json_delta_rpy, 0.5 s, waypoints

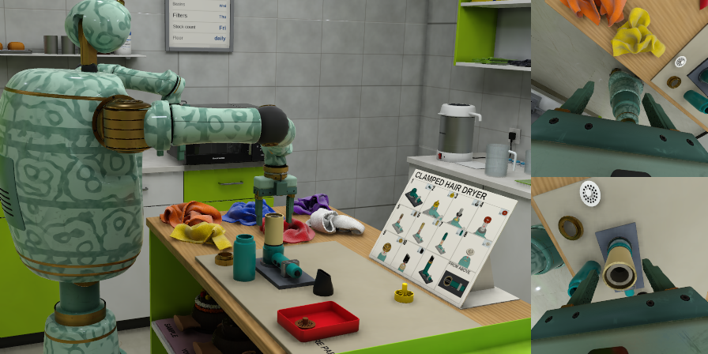R 517 -97 152, -1 -1 -100, 99 -17 -1, 78. L 376 270 286, 0 0 -100, 26 -96 0, 86. Base. Camera -486 -1582 647, 54 82 -21, 84 -54 3

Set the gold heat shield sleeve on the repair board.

{"right": {"position": {"x": -0.4, "y": 0.3, "z": -3.9}, "rotation": {"roll": -0.2, "pitch": -0.4, "yaw": 0.0}, "grip": 0.44}, "left": {"position": {"x": -0.3, "y": 0.0, "z": 0.2}}, "base": {"forward": -0.1, "left": -0.1, "turn_left": 0.0}}
